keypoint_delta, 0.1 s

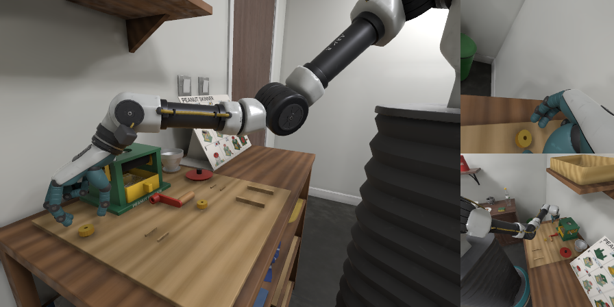R -282 246 375, 0 100 0, -88 0 -48, 40, tips 15 20 124, 24 75 125, 6 74 125, -10 40 66, -22 39 59. Base. Camera 303, 1 29 96, 100 -2 0

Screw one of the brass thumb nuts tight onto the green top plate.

R500521499504500503496500499t500499500i500500500m500500500r499500500l500500501 B500500500
